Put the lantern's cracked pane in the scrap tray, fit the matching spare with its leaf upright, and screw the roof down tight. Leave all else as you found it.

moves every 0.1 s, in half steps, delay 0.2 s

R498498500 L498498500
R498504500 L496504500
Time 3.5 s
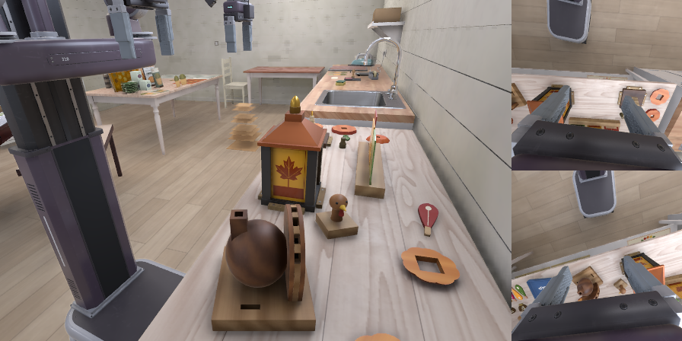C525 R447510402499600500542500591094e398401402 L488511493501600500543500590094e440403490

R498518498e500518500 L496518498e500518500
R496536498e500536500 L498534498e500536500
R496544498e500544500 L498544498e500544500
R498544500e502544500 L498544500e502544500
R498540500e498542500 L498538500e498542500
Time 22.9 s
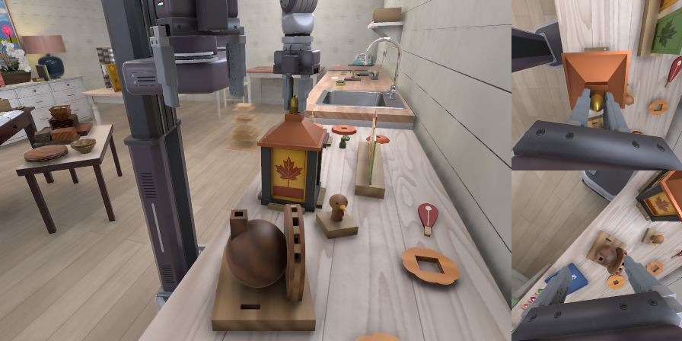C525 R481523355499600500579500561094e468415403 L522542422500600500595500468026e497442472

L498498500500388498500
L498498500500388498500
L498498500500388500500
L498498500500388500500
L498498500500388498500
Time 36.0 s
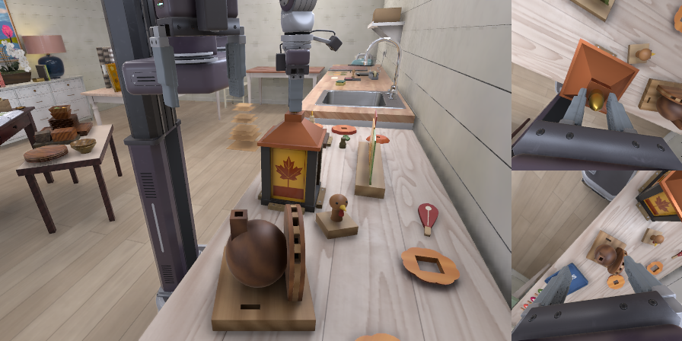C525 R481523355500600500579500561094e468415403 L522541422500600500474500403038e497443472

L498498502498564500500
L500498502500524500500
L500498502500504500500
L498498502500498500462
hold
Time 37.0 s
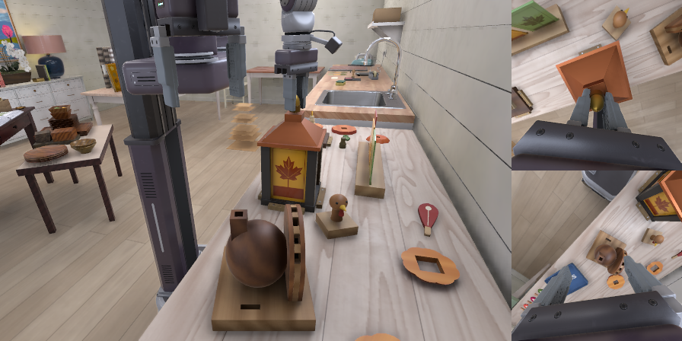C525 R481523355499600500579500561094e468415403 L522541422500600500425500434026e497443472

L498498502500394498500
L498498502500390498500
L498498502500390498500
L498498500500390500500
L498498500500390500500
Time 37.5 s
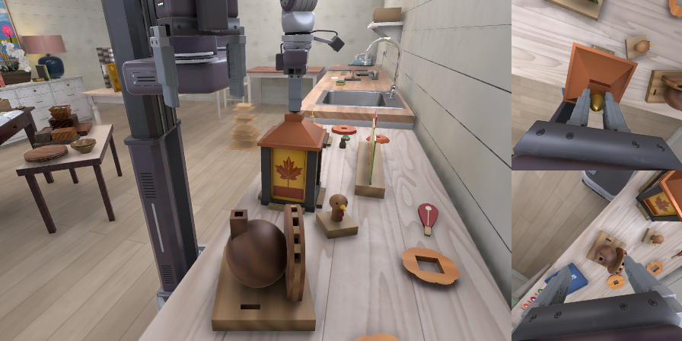C525 R481523355499600500579500561094e468415403 L522541422500600500500500400026e497443472

L498498500500390500500
L498498500500390500500
L498498500502390500500
L498498500502390500500
L498498500500390498500
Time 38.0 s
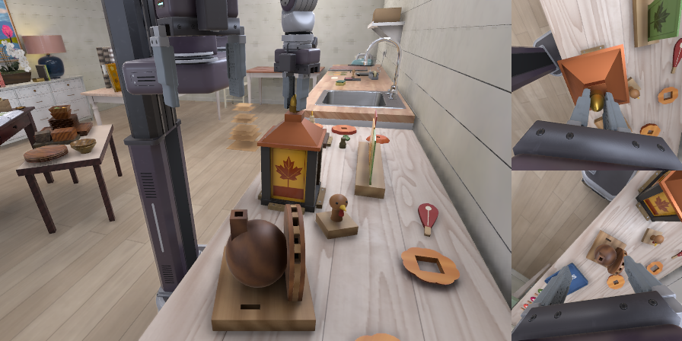C525 R481523355499600500579500561094e468415403 L522541422500600500581500441026e497443472

L498498500500390498500
L500498500500390500500
L500498500500390498500
L500498500500390498500
L500498500500388498500
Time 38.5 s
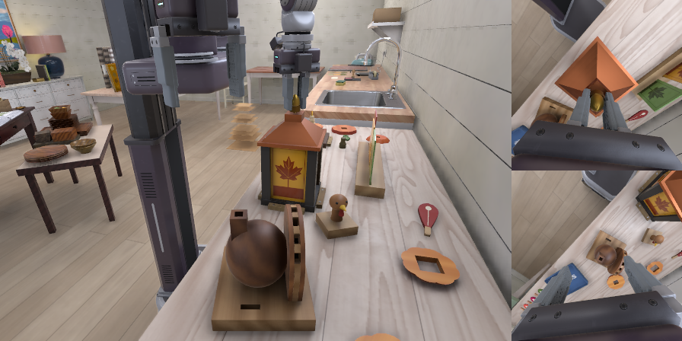C525 R481523355499600500579500561094e468415403 L522541422500600500592500539026e497443472

L500498500500390498500
L500498500500390498500
L500498500500390498500
L500498500502390498500
L500498502502390498500
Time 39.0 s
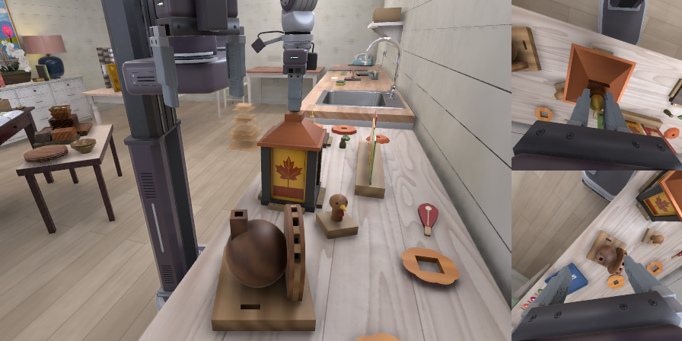C525 R481523355500600500579500561094e468415403 L522541422500600500512500599026e497443472

L500498502500390498500
L500498502500390498500
L500498502500390500500
L500498502500390500500
L500498502502390498500
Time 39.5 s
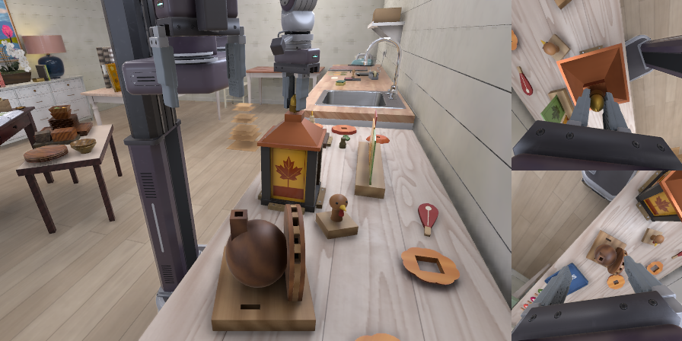C525 R481523355500600500579500561094e468415403 L522541422500600500415500553026e497443472

L500496502502396498500
L498492502500434500500
L498488502
hold
hold
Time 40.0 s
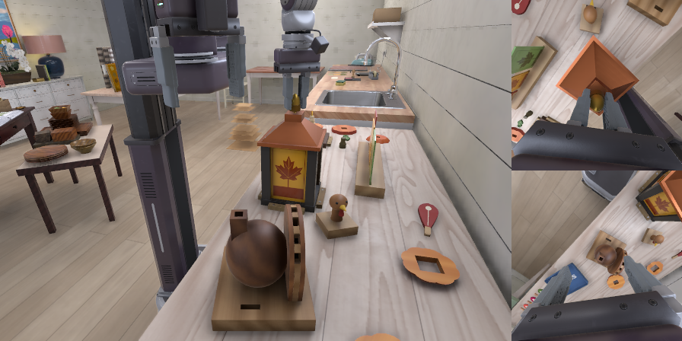C525 R481523355499600500579500561094e468415403 L522541422500600500403500476026e497442473

hold
L503478508500502498500
L509464517500506498500
L524476542500518500500
Re500504498 L538502567500530502500e524478526
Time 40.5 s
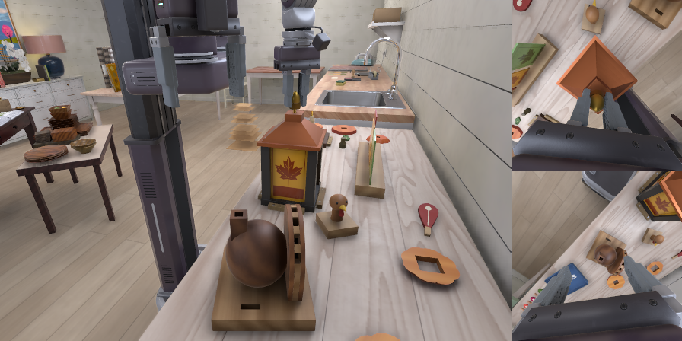C525 R481523355499600500579500561094e468415403 L522538423500600500403500476026e496441473

L542520573500536500500
L538530569502536500500
L533534561502536500500
L527538556500538500500
L522542552500538500500
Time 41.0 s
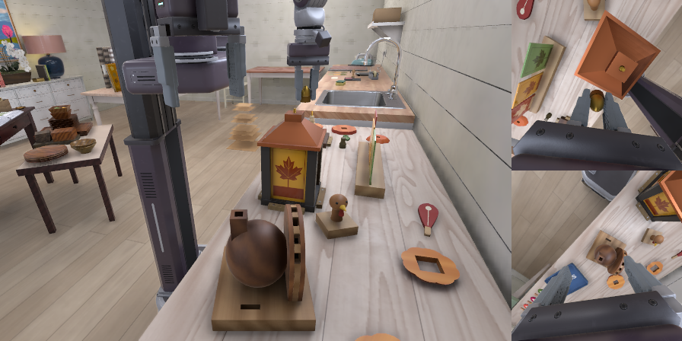C525 R481523355499600500579500561094e468416403 L533541440500600500400500505026e503437482

L520544550500536498500
L518546549500536498500
L516548545500536500500
L513550541500536500500
L511552539500536500500
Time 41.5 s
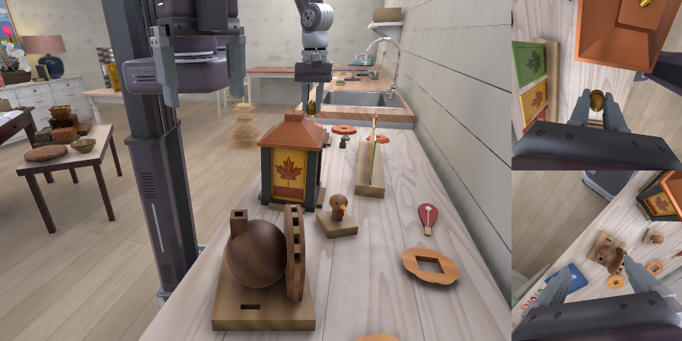C525 R481523355500600500579500561094e468416403 L539553453500600500408500539026e510442484

L511552537500538500500
L509554537500538500500
R498498502 L509556535500536500500
L505558534500536500500
L505558532498536498500
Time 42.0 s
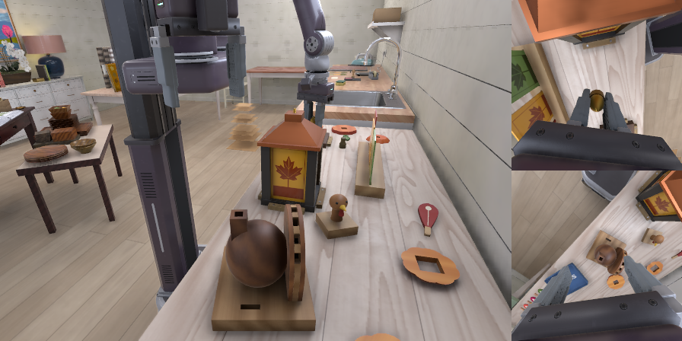C525 R481523355500600500579500561094e468416403 L542569463500600501427499569026e518452485

L504560530498536498500
L503564530500536500500
L502568528500534500500
L502570520498524500500
L499568512498512500500
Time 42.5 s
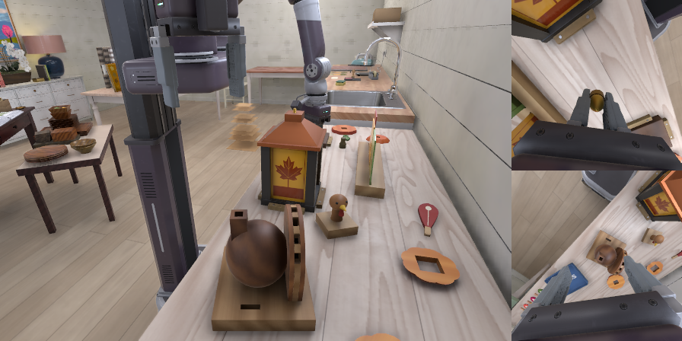C525 R481523355500600500579500561094e468416403 L544586471500600501455499589026e525466486

L499550506500504498500
L498528502
L498510500
hold
hold
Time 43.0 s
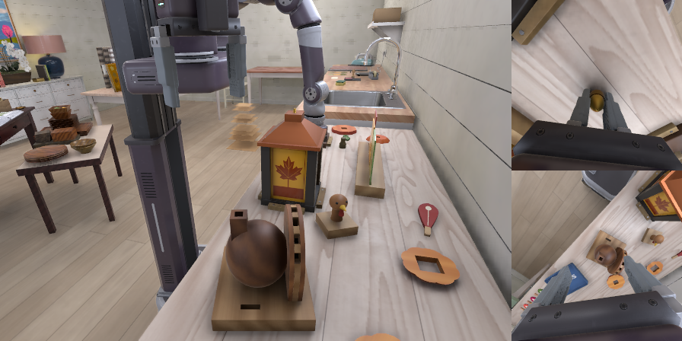C525 R481523355499600500579500561094e468416403 L544601473500600500463500593026e527477486

hold
hold
L500498500
hold
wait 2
L498500502
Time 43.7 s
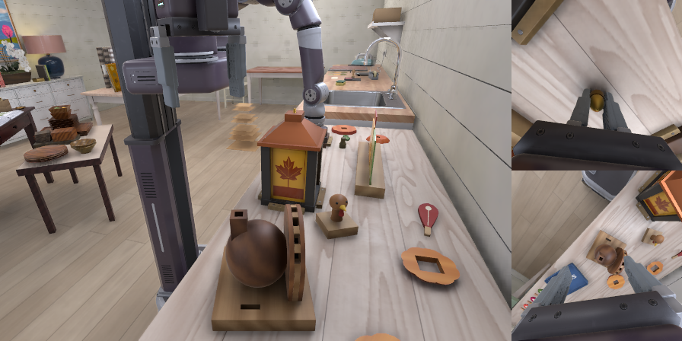C525 R481523355499600500579500561094e468416403 L544601473500600500463500593026e527477486

L498504502
L498508500
L498510500
L498498502
hold
hold
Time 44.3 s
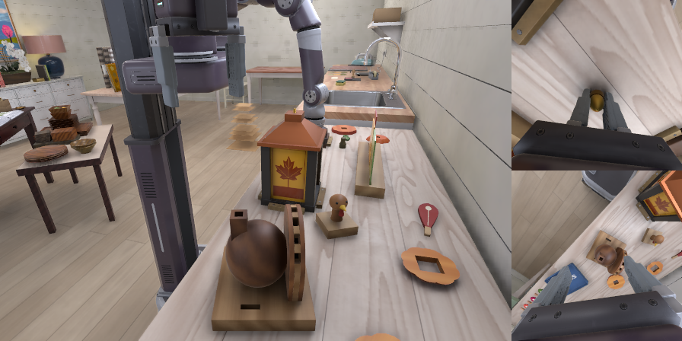C525 R481523355500600500579500561094e468416403 L544601473500600500463500593026e527478486

hold
hold
hold
L498498502500500500521
hold
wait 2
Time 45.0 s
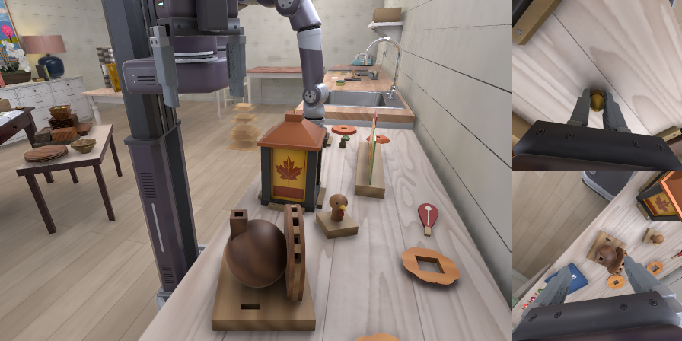C525 R481523355499600500579500561094e468416403 L544601473500600500463500593047e527478486

L498492502500500500504
L498468502
L498442500498502500506
L497416492498504498500
L495400484496506498500
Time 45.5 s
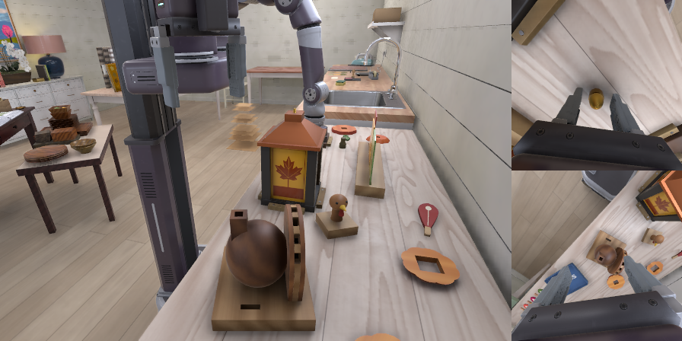C525 R481523355499600500579500561094e468416403 L544597473500600500463500593057e526471486

L489396469494512499500
L486398455492518497500
L486400449492522495500
L481402445492524495500
L479404442494524495500
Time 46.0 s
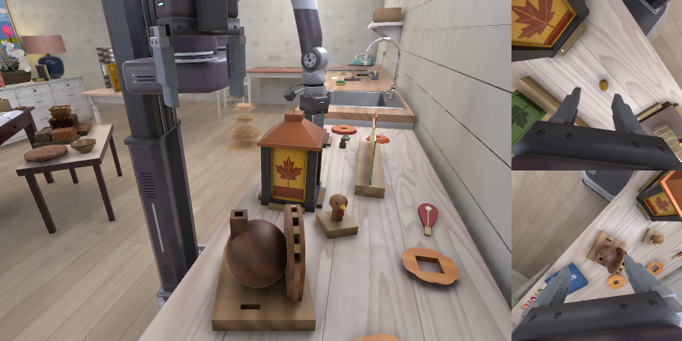C525 R481523355499600500579500561094e468416403 L542570464503600494474506596057e516448488

L479406440493524493503
L475412436495526492500
L470416430499528492500
L466426425501530492500
L461440419505532492505
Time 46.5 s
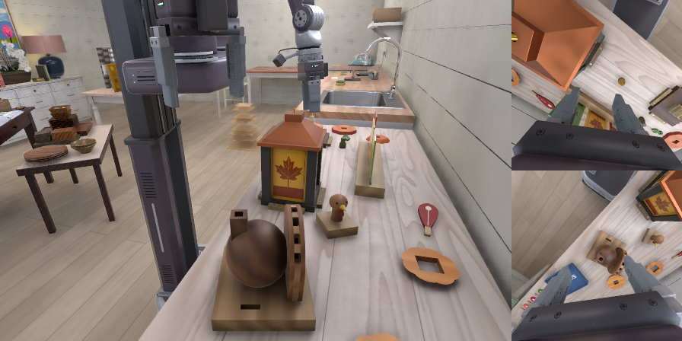C525 R481523355499600500579500561094e468416403 L536546448509599488497512599060e502433487

L457456415509532491500
L455484419513530493500
L463526437512524495500
L474554458508516497500
L487558483504508498500
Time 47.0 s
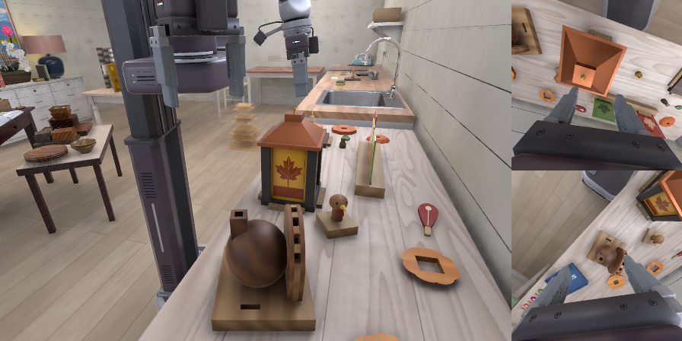C525 R481523355499600500579500561094e468416403 L527534428513599493524504597065e494433479

L496546498
L498524504
hold
hold
L500498502500500500460
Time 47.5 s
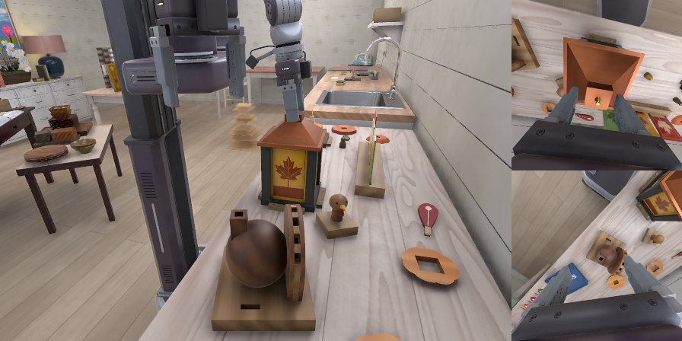C525 R481523355499600500579500561094e468416404 L523547422515599496531499595065e494443471

L500498502500500500460
L500500502498500500460
L498500502498500500490
L498500502500500500490
L500500502500500500490
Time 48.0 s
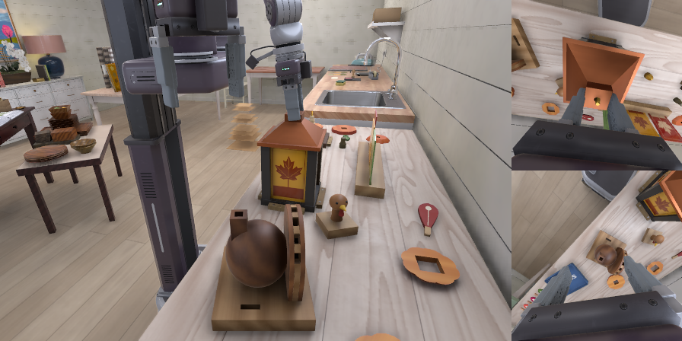C525 R481523355500600500579500561094e468416403 L523546422515599496531500595041e494442471

hold
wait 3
R503500514500492500500 L498476502
R508504525500482500500 L498450502
R511508535500472500500 L500426502
R514510543500466500500 L501416506
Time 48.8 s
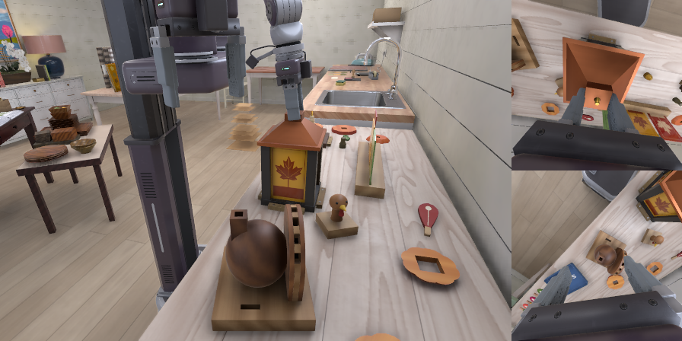C525 R482523357499600500576500565094e469415405 L523544422515599496531499595041e493440473

R516512549502462500500 L508418519498496500500
R516512549502462498495 L519430539496492502500
R516512547500462498500 L532452566494486502500
R516512549500462500500 L541474585494482502500
R516514549502462500500 L544488595496482502500
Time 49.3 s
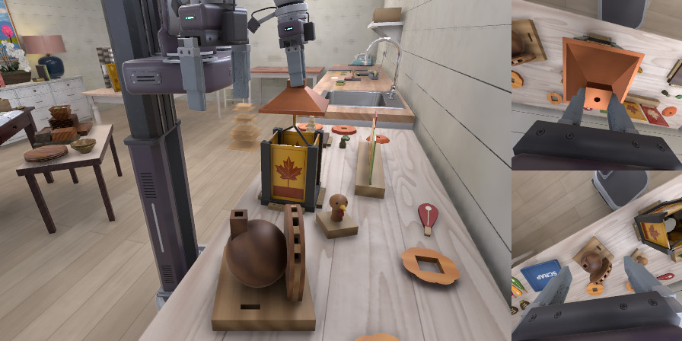C525 R486526368500600501551500586089e470414410 L526524427514599494527502596041e492428484

R516514547502462500494 L544492599496482502500
R516514545502462498500 L542494599498484502500
R516514547500462498496 L540498599500484502500
R516516547500464498500 L541500601500486500500
R516516545500464498495 L539502601500488500500
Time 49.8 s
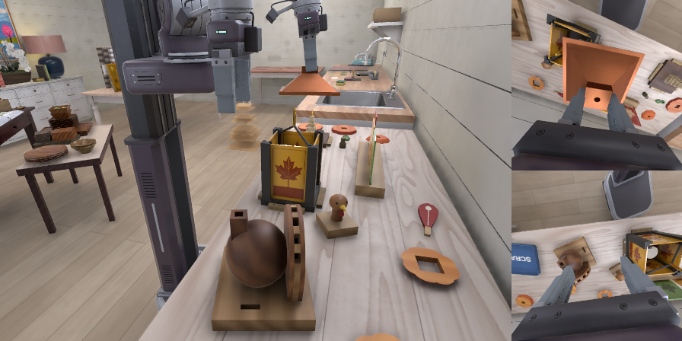C525 R491531380500600501517499599079e472414414 L538522453512599492512506599041e495421499

R516516547502462500500 L539506601500488500500
R516516547502462500494 L539508601502488498500
R516518545500462498500 L536510599502490498500
R516518545500462498494 L532512594502492498500
R516518545500462498500 L524508576504494500500
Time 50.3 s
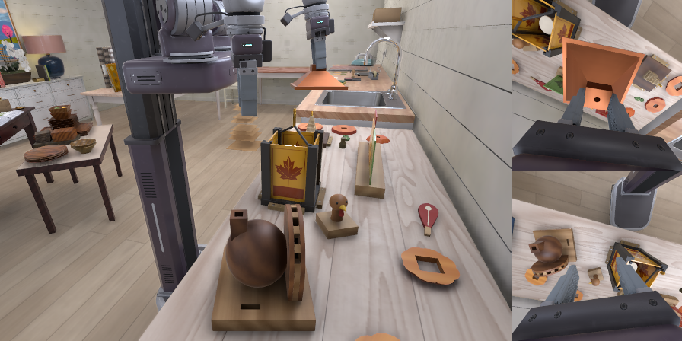C525 R495536392499600501481499598068e476415416 L549524480513599493500507600041e499419511

R516518545502462498493 L516504553504494500500
R514518545502464498500 L508502527
R514518545500464498493
R516518545500462500500
R516520545500462500492
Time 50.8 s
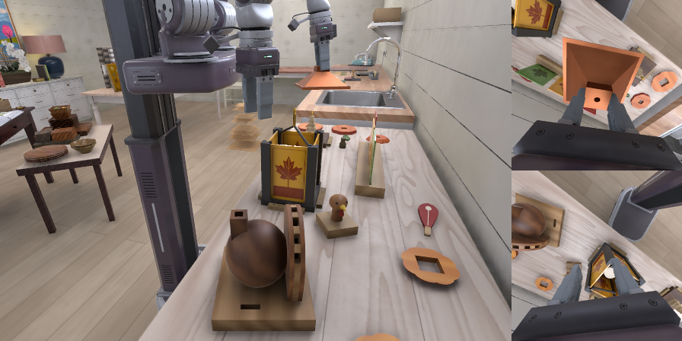C525 R500541405500600501448499585048e482418419 L554527494514599496496505600041e501420515

R516520543500462498500
R518520543502462498491
R518520545502462498500
R516520545500462498491
R516520543500464498500
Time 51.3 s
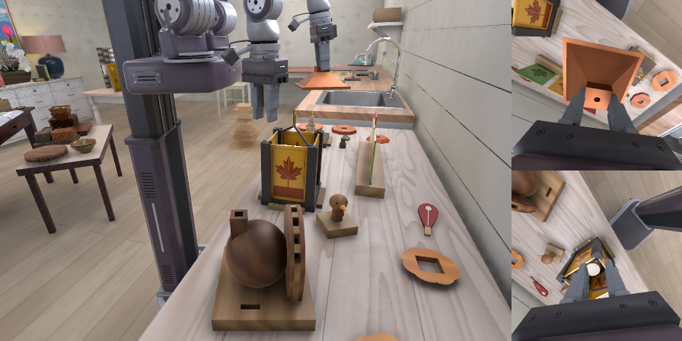C525 R504547416500600501421499561031e491422423 L554527494514599496496505600041e501420515

R515518539500466500496
R513514533500472500500
R510508523500480498500
R505504512500490498500
hold
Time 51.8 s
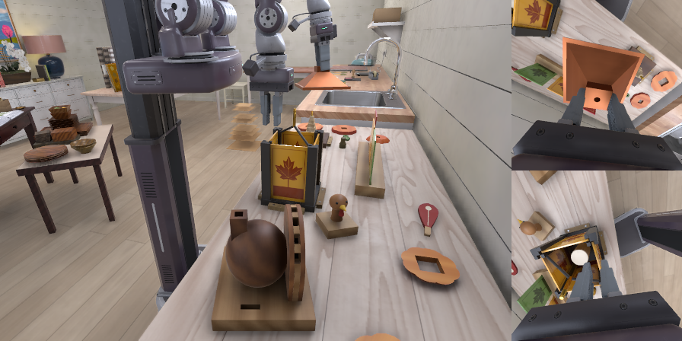C525 R508553426500600500406500534018e498426428 L554527494514599496496505600041e501420515

hold
R498496500
R498500500
R496516502
R496536504e512534501 Le498498500
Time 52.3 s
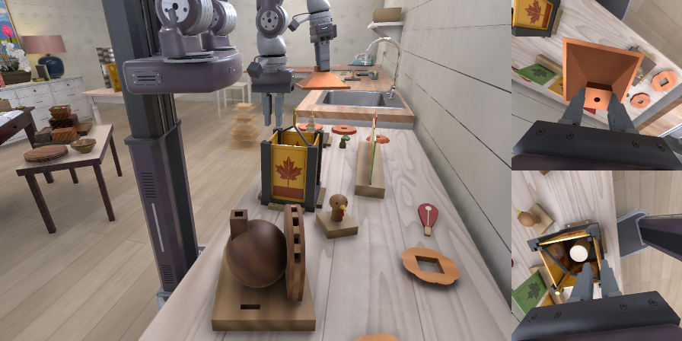C525 R509553427500600500405500531018e497426429 L554527494514599496496505600041e501420515

R496554504e532552499 Le498496500
R496564504e560560495
R496556504
R498540502
R498518500
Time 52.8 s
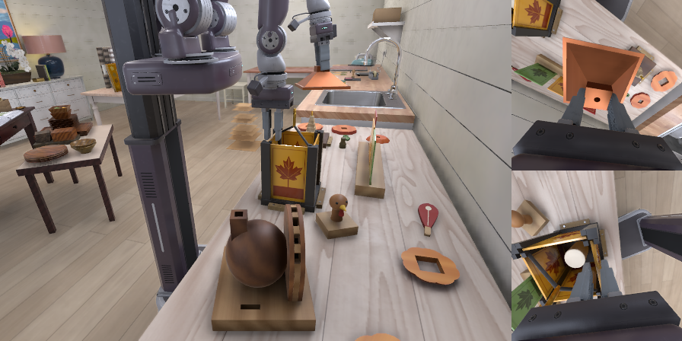C525 R508564428500600500405500531018e506437428 L554527494514599496496505600041e502419515

R496504500
hold
R498498502500498500482
hold
R500498500500500500500
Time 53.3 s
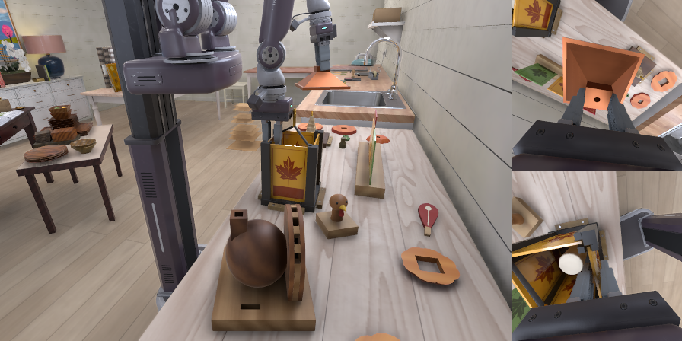C525 R508570428500600500405500531018e510442428 L554527494514599496496505600041e502419515

hold
R498494500
R498474500
R498450500
R496422500e451426508 Le500502500
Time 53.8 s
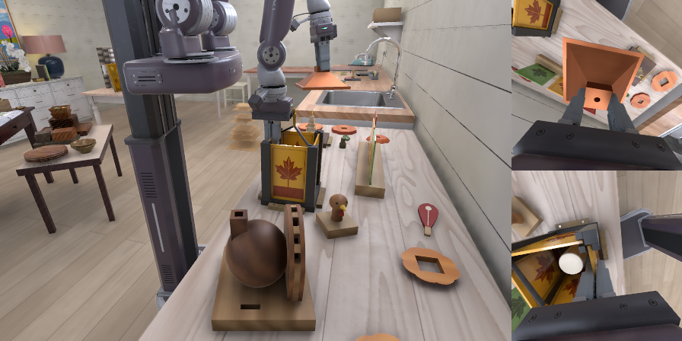C525 R508569428500600500405500531007e508440428 L554527494514599496496505600041e502419515

R496400500
R496390502
R496390502
R496392500
R491398493500502502500
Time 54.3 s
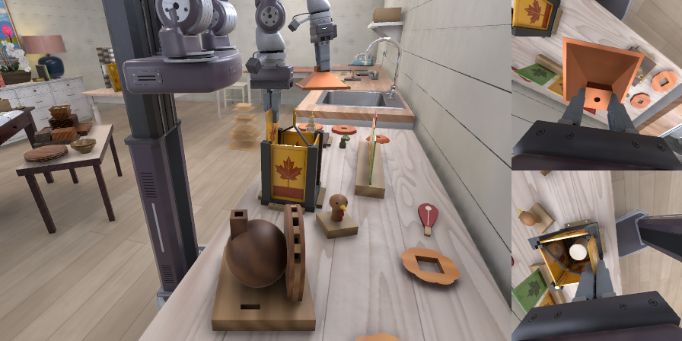C525 R508548428501600500405501531007e493422430 L554527494514599496496505600041e502420515

R471426462499510510500
R450458428496518518500
R442478409494524521500
R440488403492526521500
R442494403490526519500
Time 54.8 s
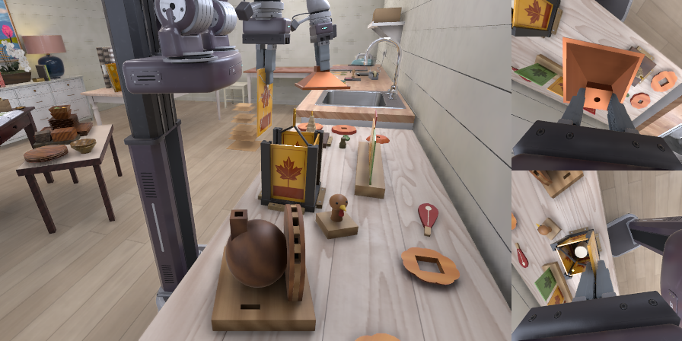C525 R501526417492600500408493539007e469410431 L554527494514599496496505600041e502420515

R443498400485526517500
R447500398485526515500
R449502398483526513500
R453506398481526512500
R457510397481526510500
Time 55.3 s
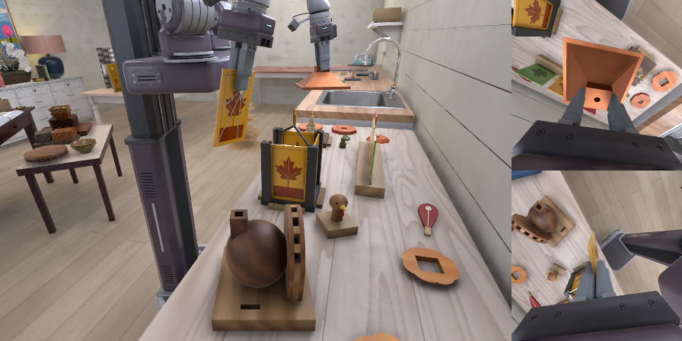C525 R487525391477597495422485561007e473412420 L554527494514599496496505600041e502420515

R461514397481526508500
R463516395478526506500
R467520396478526502500
R469522396476526500500
R473524396476526498500
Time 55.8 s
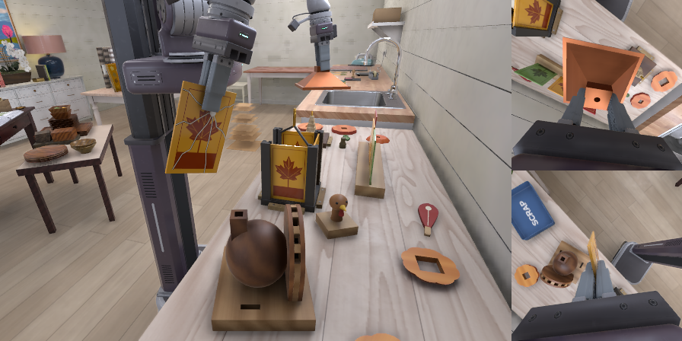C525 R478529365469594487439491578007e476417407 L554527494514599496496505600041e502420515

R475526396474524496500
R479530395473524494500
R483532397473524492500
R486534399473522488500
R485536397473522486500
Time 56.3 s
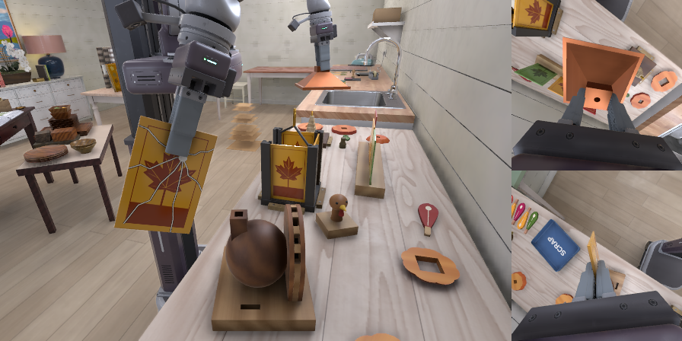C525 R471538334467591474461512591007e476431387 L554527494514599496496505600041e502420515

R487538397473522484500
R492540400473522484500
R496542400474522482500
R498542400474520480500
R498542402472518478500
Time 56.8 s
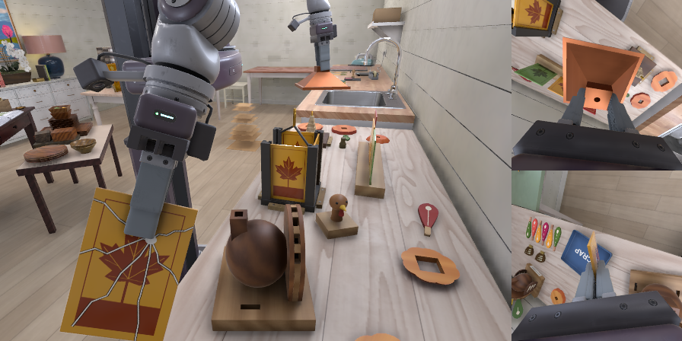C525 R469550306472587460484537591007e474449373 L554527494514599496496505600041e502420515

R500544406474518476500
R502544409476518476500
R503542415476516476500
R502532434480512482500
R502522454487508485500
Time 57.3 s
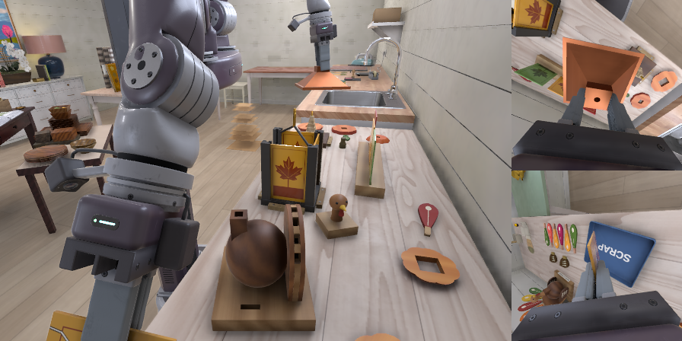C525 R469563280481582446510557582007e472471362 L554527494514599496496505600041e502420515

R500508478491504493500
hold
hold
hold
R498514502
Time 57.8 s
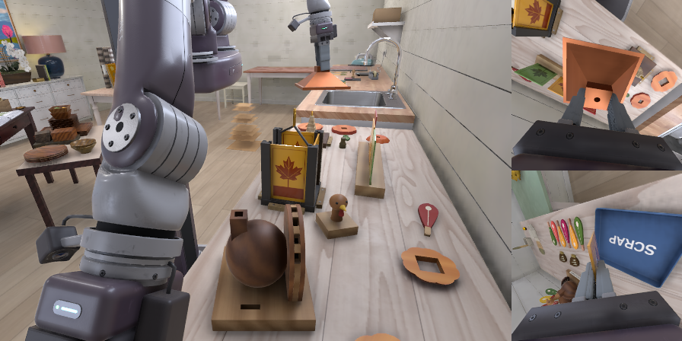C525 R470567271485579440519562576007e471478360 L554527494514599496496505600041e502420515

R498530502
R498542504
R501544506
R501538506
R498526504500500498515
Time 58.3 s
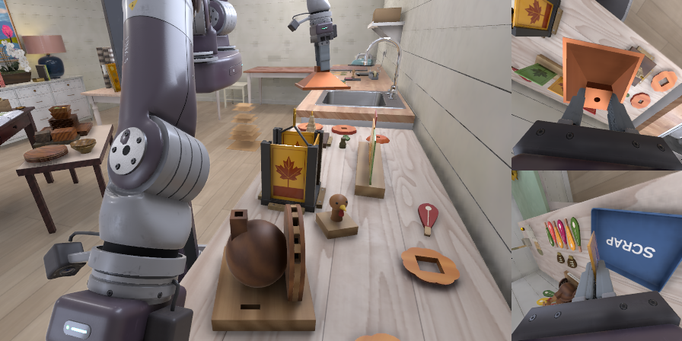C525 R470575271485579440519562576007e471486360 L554527494514599496496505600041e502420515

R498512502
R496502502498500500500
R498496502
R499498506500500500509
R503508518
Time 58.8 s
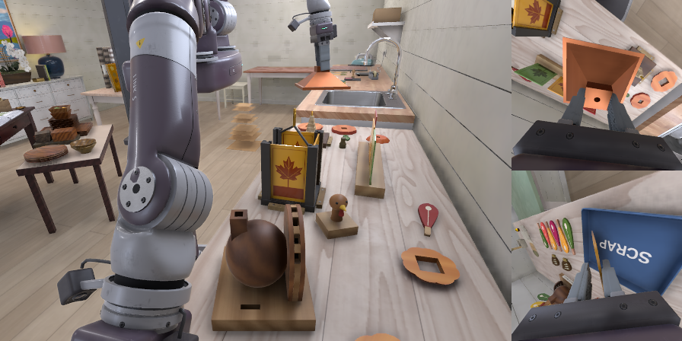C525 R470581272485578440519562576022e471491360 L554527494514599496496505600041e502420515

R506520530500500500513
R507532534
R504542528500500500511
R502552520
R501550512504500500500
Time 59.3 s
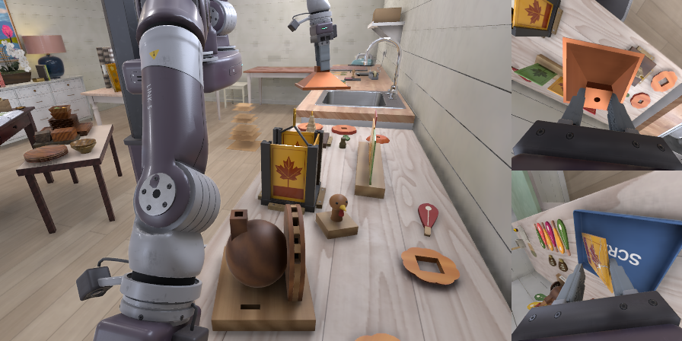C525 R472586277485579440519562576056e472496364 L554527494514599496496505600041e502420515

R503534514514500497500
R504516524524500494500
R505504534527500492500
R507500538529500492500
R505498532525500492500
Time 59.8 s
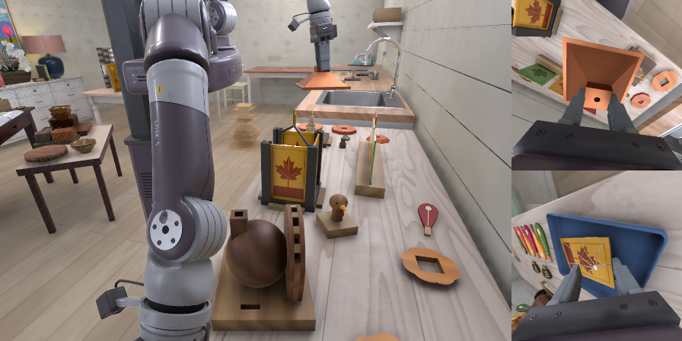C525 R473596282487586450521551583056e472495358 L554527494514599496496505600041e502420515

R504500524518500495500
R503500512510500497500
R501498506
hold
hold
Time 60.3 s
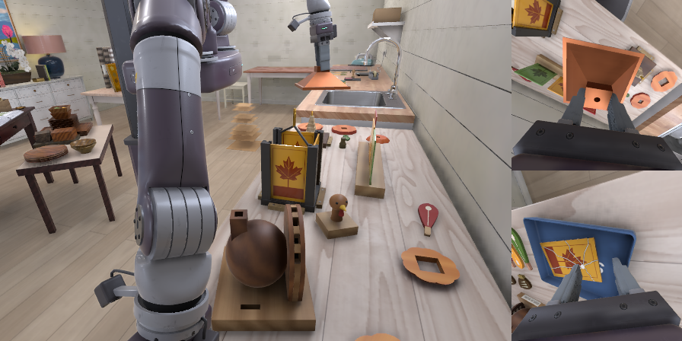C525 R474597287491593465523536590056e472493356 L554527494514599496496505600041e502420515

hold
hold
hold
R498496500
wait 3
R499472506500500500496
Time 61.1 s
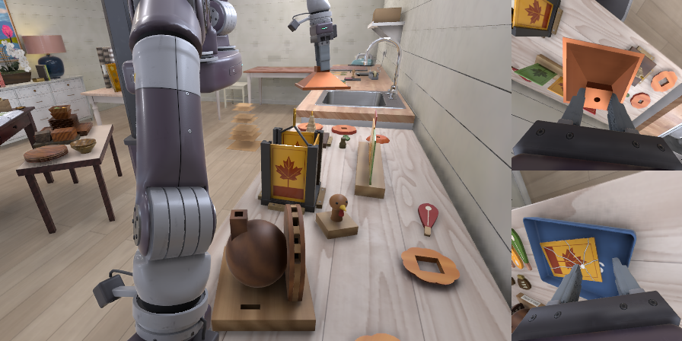C525 R474596287491593465523536590056e472493356 L554527494514599496496505600041e502420515

R501446514500498500491
R510422525502492502500
R519408539506488503500
R530406552508480505500
R539416563511474507500
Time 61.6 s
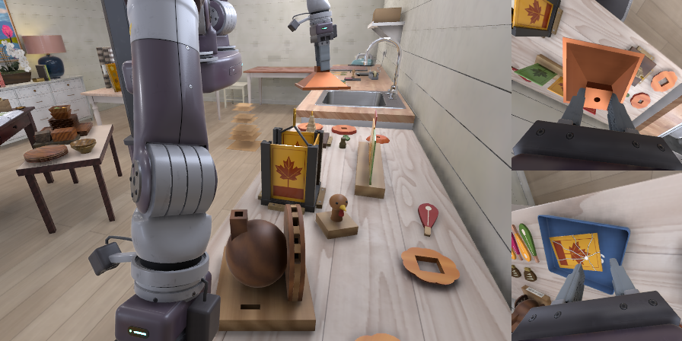C525 R476584290492593465519536591047e473481356 L554527494514599496496505600041e502420515

R546422570513470509500
R549430578513470509500
R553436582513472507500
R555442586512472505500
R556450588512472505500
